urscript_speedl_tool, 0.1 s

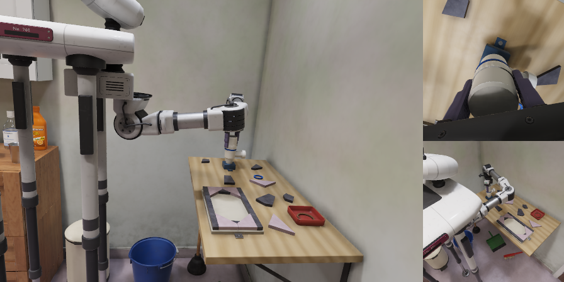R 131 337 1329, 0 100 0, 73 0 68, 57. Base. Camera 463, 2 24 97, 100 -9 0

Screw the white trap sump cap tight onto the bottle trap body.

speedl(in_tool([0.000, 0.000, 0.000, 0.00, 0.01, 1.94]), a=5)
rq_move(145)
set_base([0.000, 0.000, 0.00])
